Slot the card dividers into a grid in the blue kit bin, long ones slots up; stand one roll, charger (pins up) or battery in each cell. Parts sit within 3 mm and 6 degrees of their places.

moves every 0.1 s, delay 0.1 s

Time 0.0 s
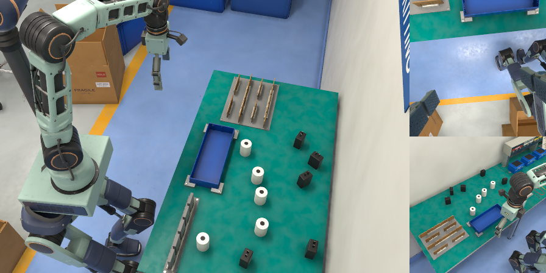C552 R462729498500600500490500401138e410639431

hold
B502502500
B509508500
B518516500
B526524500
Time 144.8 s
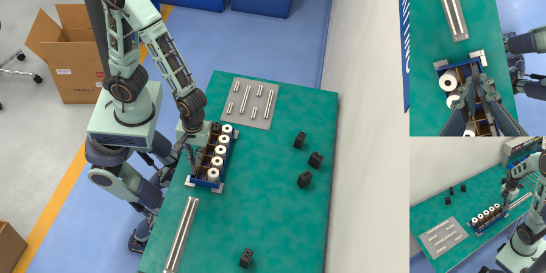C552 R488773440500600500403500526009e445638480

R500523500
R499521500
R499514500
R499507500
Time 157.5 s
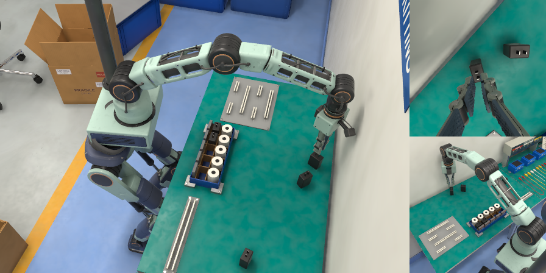C552 R597772454500600500428500431013e513686472

R500499500
hold
R500501500499500500509
R500507499
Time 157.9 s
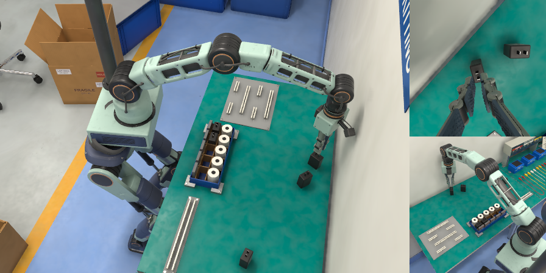C552 R597772454500600500428500431013e513686473

R500513499500500500500
R500517499
R500516500
R500510500
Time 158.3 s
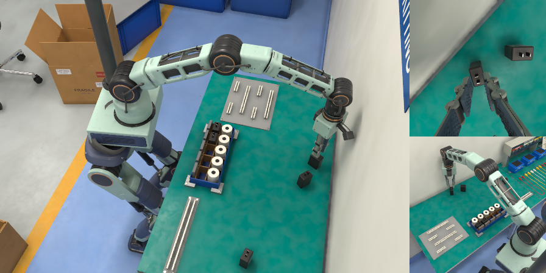C552 R597777453500600500428500431022e514687473

hold
hold
hold
hold
R500500500500500500478
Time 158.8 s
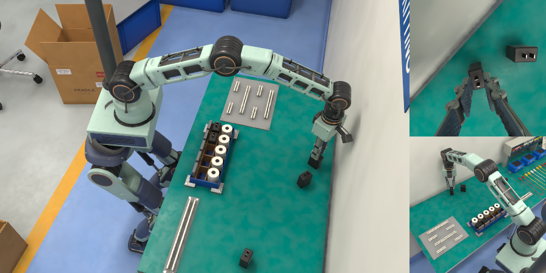C552 R597779453500600500428500431022e514688472

hold
hold
hold
hold
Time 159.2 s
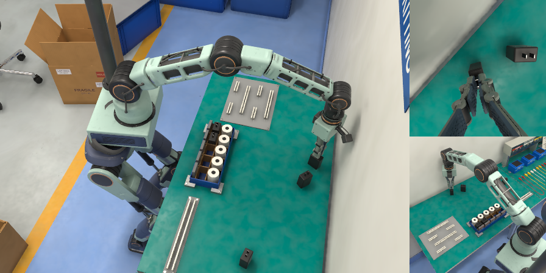C552 R597779453500600500428500431006e514688472

hold
Re501501505
Re503502511
Re504502515
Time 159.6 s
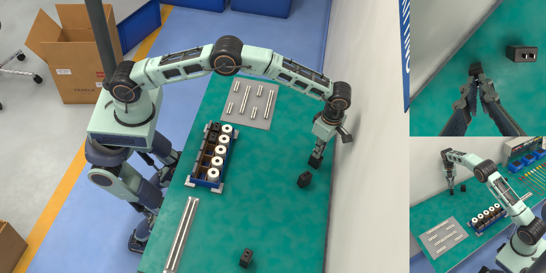C552 R597779453500600500428500431006e514688473

Re504503516
Re504504516
Re504505515
Re504506515
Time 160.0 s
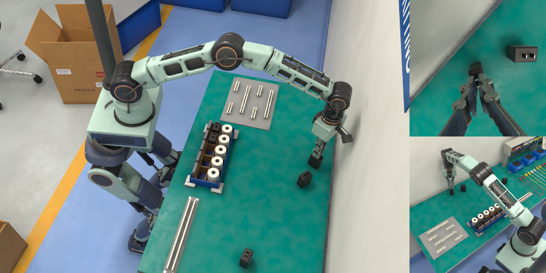C552 R597779453500600500428500431006e516689479

R500499500e504506514
R500489500e501501509
R500477500
R500464500
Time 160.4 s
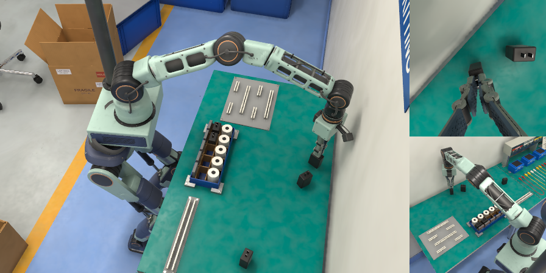C552 R597776454500600500428500431006e517691485

R499457499
R494457500500496500500
R487463501500491500500
R478477503500486501500
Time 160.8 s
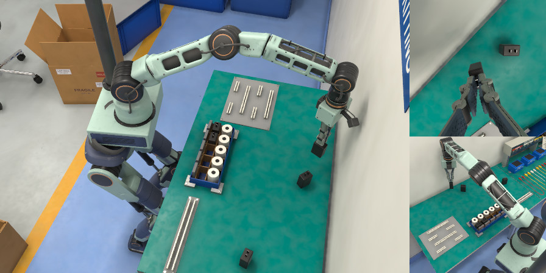C552 R596759454501600500431501428006e514685484

R472489504500483501500
R468497504499481501500
R467499504500481501500
R468499504500481501500
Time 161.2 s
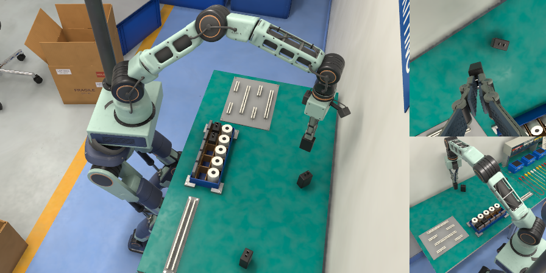C552 R583755455501600500452500412006e505671488

R468499503500481501500
R468499503500481500500
R468500504500481500500
R468499504500481501500e477481503
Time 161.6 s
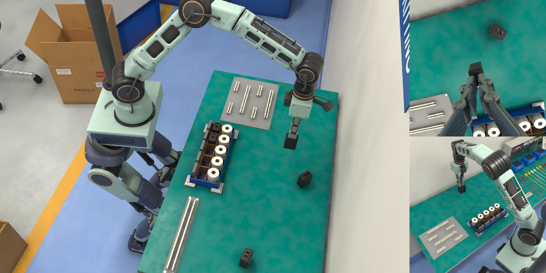C552 R569755456501600500479500402006e493659490

R468499503500481501500
R468499503500482501500
R468499503500482501500
R468500504500481501500
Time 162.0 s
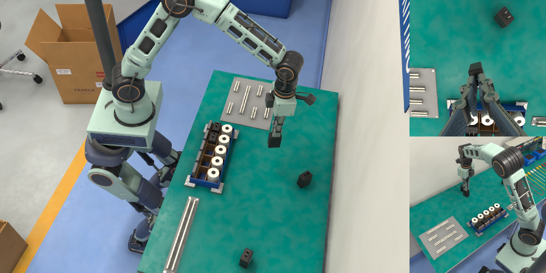C552 R557754458501600500503500400006e482651490

R467500504500481501500
R467499504500481501500
R468499503500481500500
R468500503500481500500
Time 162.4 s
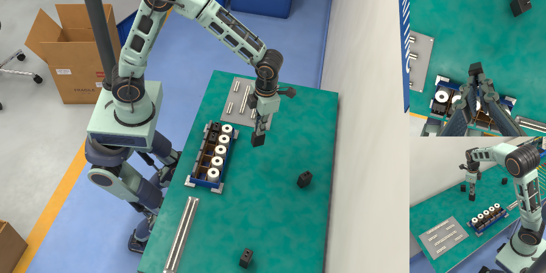C552 R543754459501600500531500405006e470645488

R468499503500481501500
R467499503500481501500
R467500503500481501500
R468500504500481501500
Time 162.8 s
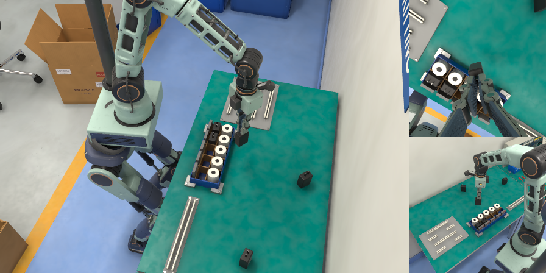C552 R529754460501600500557500418006e457640486

R469499504500482501500
R468499503500482501500
R468500503500481501500
R469503503500481501500
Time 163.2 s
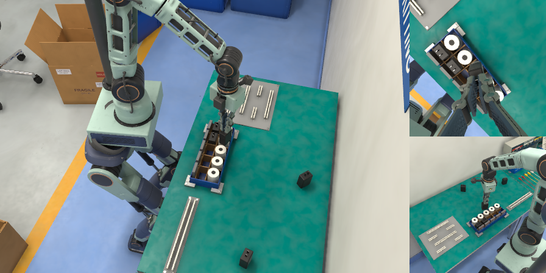C552 R513754462501600500580500440006e444638485

R471508503500482501500
R478517502500482500500
R487524501500482500500
R495525501500487501500
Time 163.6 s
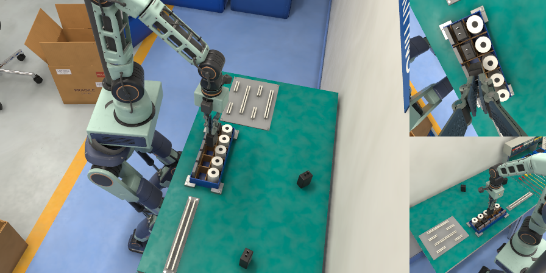C552 R502760463501600500594499465006e435637484

R499520501500494501500
R500511500500498500500
hold
hold
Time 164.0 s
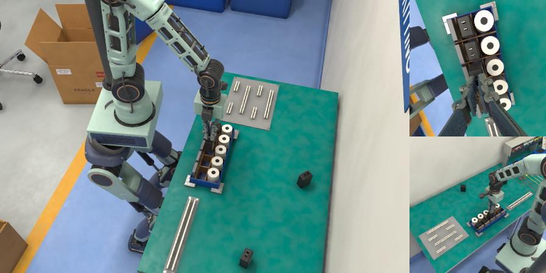C552 R502767463500600500597500474006e441638484

R500500500
R500501500
R500507500
R500514500
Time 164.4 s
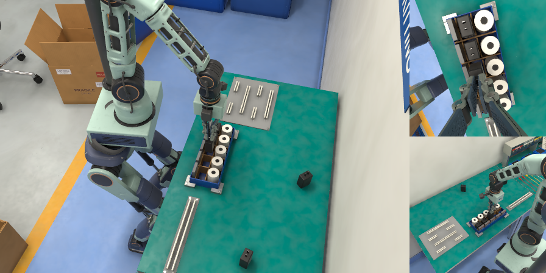C552 R502767463500600500596500474006e441638484

R500520499
R500523499
R500521500
R500516501
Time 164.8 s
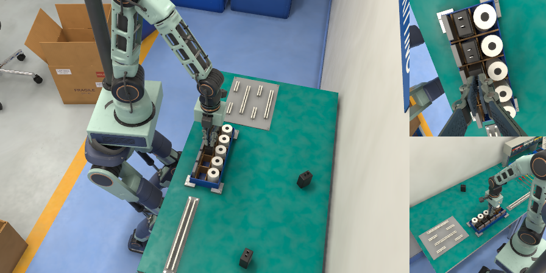C552 R502776463500600500596501474006e449639485

R500508500
R500502500
hold
hold
R500502500500500500510
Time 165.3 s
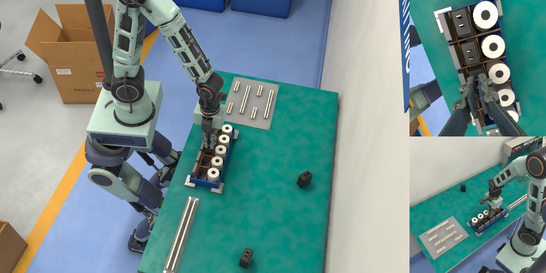C552 R502779463500600500596500474006e453639485

R500502500500500500507
hold
hold
R500493500
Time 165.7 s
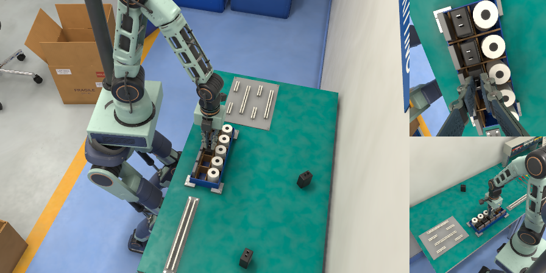C552 R502780463500600500596500474013e454639485

R500479500
R509472497500502500500
R527479490500507500500
R543491485500511500500
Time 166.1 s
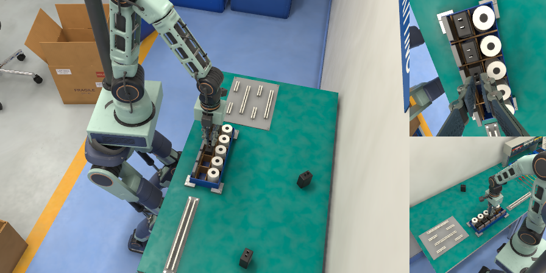C552 R503772463501600500596500473013e447638485

R551499482500513501500e547511505
R551502481500514500500e550515505
R553502481500515499500
R553502481500515499500
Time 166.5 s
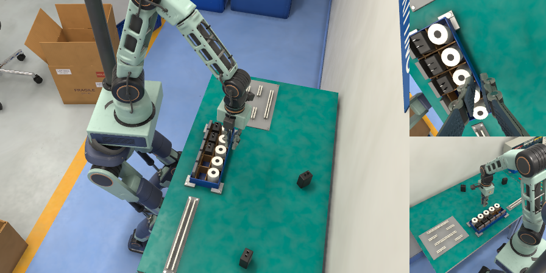C552 R523770456499600500589501455013e465643486

R553503481500515500500
R552503481499515499500
R553502480499515499500
R553502481500514499500
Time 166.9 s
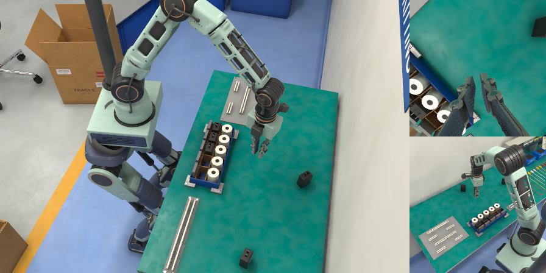C552 R546771447499600500577501436013e484652485

R552503481500514499500e537533493
R551502481500515498500e535535492
R551502481499515498500
R546502483499512499500
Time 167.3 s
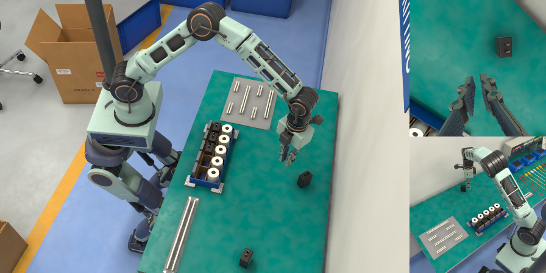C552 R566771440499600500564501423013e501667482

R534502488500507499500
R520501492500503499500
R508500496
hold
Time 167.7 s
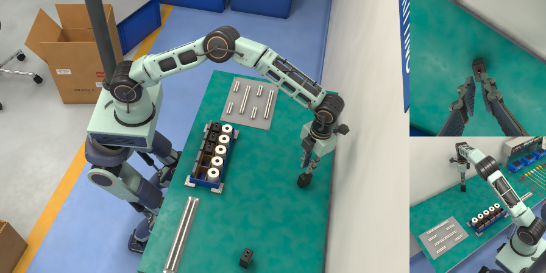C552 R584772434499600500551501414013e511681476

hold
R500499500500500499500
hold
R500503499500500500509
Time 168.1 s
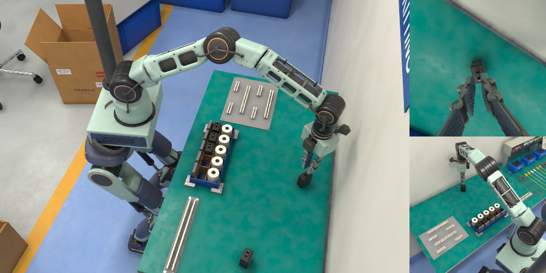C552 R584772434500600500551500414013e511681476

R501510499500501500500
R501516499
R500517500500501500500
R499514500
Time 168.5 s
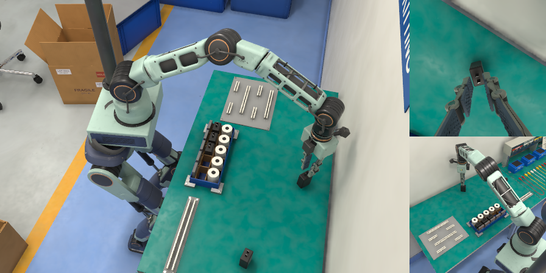C552 R585776433500600500550500414022e512682476

hold
R500501500
hold
hold
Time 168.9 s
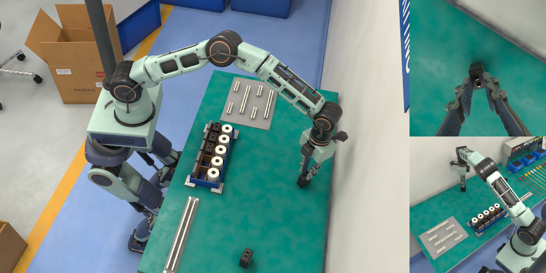C552 R584779433500600500550500413022e512683476

R501500500500500500478
hold
R500500500
hold
hold
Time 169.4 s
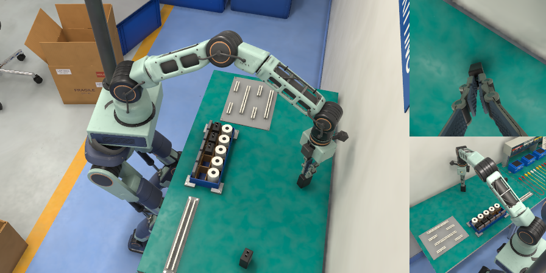C552 R585779433500600500550500413006e512684475

hold
R500494500
R500483500
R498471501
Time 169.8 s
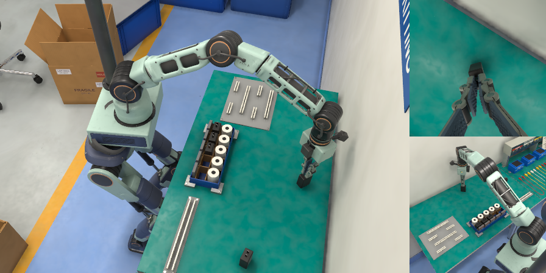C552 R585779433500600500550500413006e512683476

R493461501
R483460503500498500500
R469465507500493500500e474463514
R457476510500489501500e468460517
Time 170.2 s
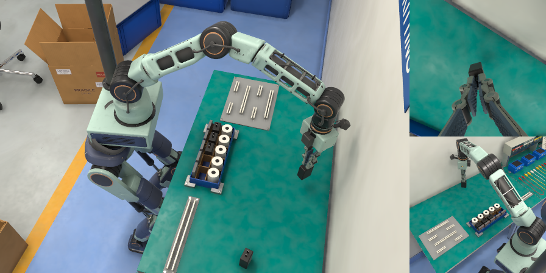C552 R583766434500600500550500413006e507675477

R449487511500486501500e463461514
R447496511500485501500e462465510
R446499511500485501500
R446500511500485501500
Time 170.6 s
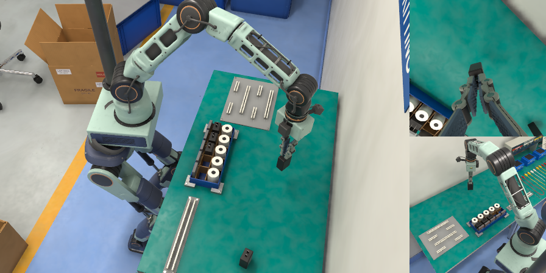C552 R561757438501600500566499425006e491657483

R446500511500485502500
R447499512500485502500
R447499512500485501500
R447500511500485501500
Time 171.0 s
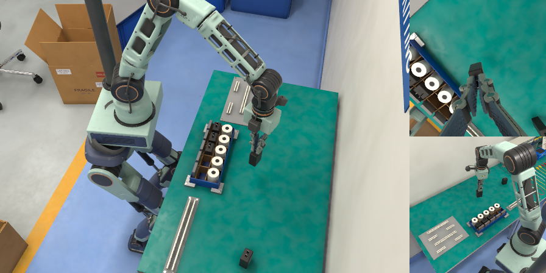C552 R537757443501600500581499442006e472645484

R446499511500485501500
R447499512500485501500
R448499511500485501500
R454500510500488502500
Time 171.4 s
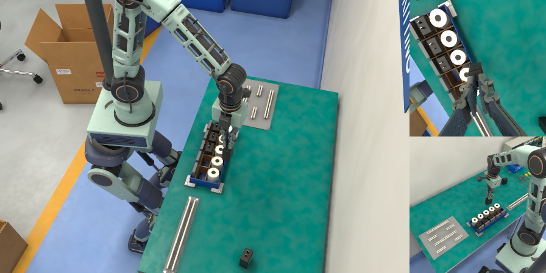C552 R514757448501600500592498462006e449639484

R467500507500493502500
R480500504
R492499501
hold
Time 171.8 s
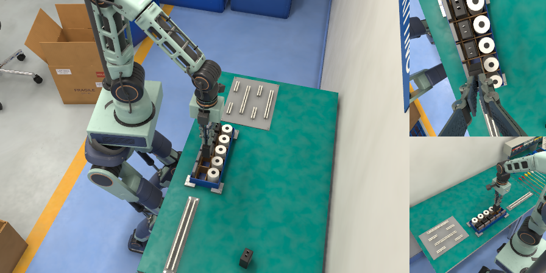C552 R499758451500600500596499474006e434638483

hold
R500500500
R500503500
R500510499
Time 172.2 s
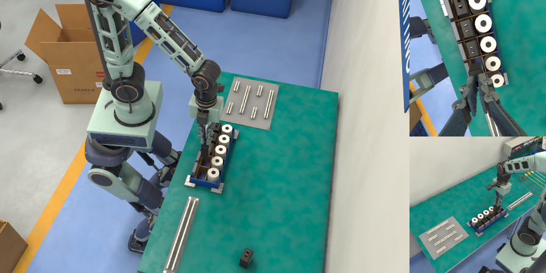C552 R498758451500600500596500473006e434638483

R501518499
R500524500
R500525500
R500523500
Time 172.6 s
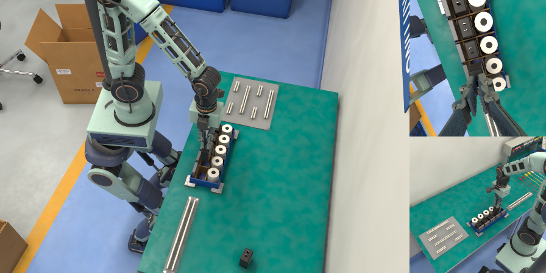C552 R498765451499600500596500473006e440638483

R500522499
R500522499
R499520500
R500515500
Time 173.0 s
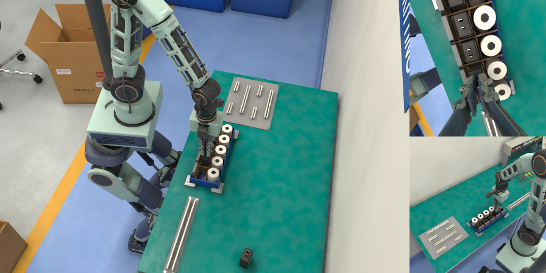C552 R498775451500600500596500473006e451639483

R500509500
R500504500
hold
hold
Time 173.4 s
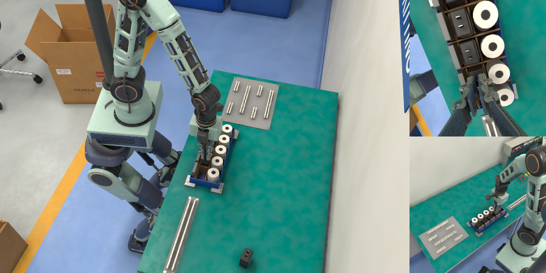C552 R498779451500600500596500473006e455640483

R500502501500500500510
R500502501500500500507
hold
hold
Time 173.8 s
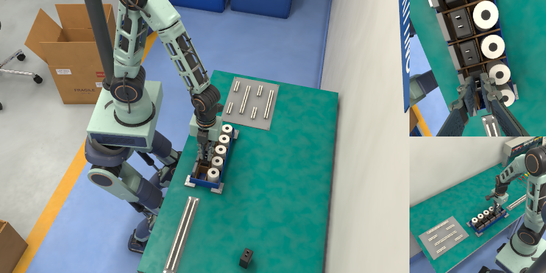C552 R498780451500600500596500473013e455640483

R500492500
R500478500
R503473492
R508480475500502500500
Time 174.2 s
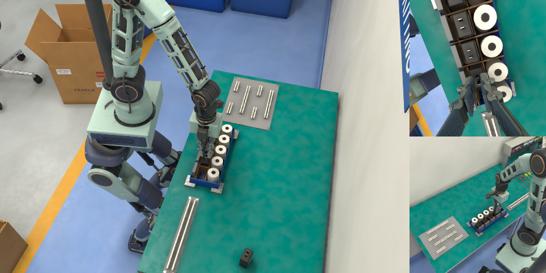C552 R498774451500600500596500473013e451639483

R514491460500503500500
R516498452500504500500e537509493
R517501449500504500500
R517502450500504500500
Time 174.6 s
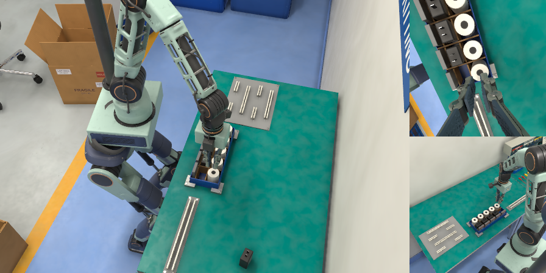C552 R504770434500600500595500469013e457640481

R516502450499505500500
R517502450499505500500
R517502450499504500500
R517503451499504500500
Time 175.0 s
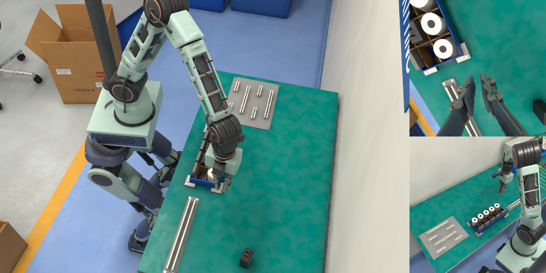C552 R511770415500600501593500463013e473648473

R517502450499505499500
R517502451499505499500e524525473
R516502450499504499500
R517503450499504499500
